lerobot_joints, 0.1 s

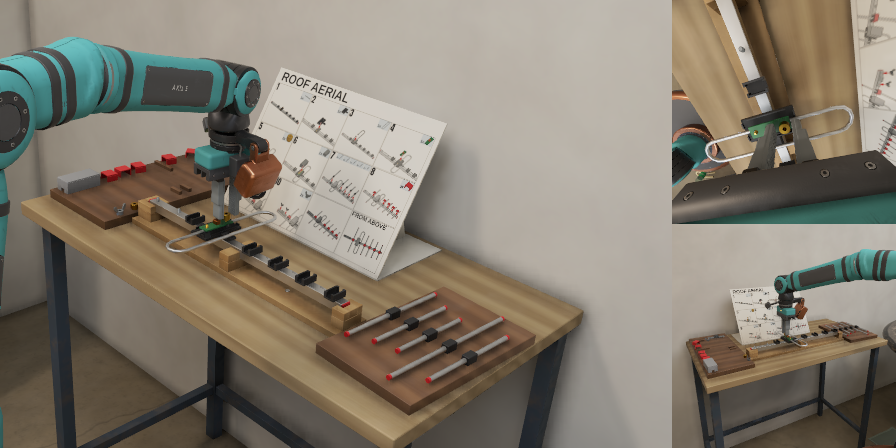R joints -53 5 100 0 75 111, 442 513 88, -1 0 -100, 84 54 0, 23. Camera 337 -895 731, 19 89 -42, 98 -18 8
{"j1.pos": -53.3, "j2.pos": 4.8, "j3.pos": 99.8, "j4.pos": 0.2, "j5.pos": 75.4, "j6.pos": 110.7, "grip.pos": 20}

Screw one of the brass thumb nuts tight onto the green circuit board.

{"j1.pos": -53.4, "j2.pos": 4.9, "j3.pos": 99.7, "j4.pos": 0.1, "j5.pos": 75.6, "j6.pos": 79.8, "grip.pos": 20}
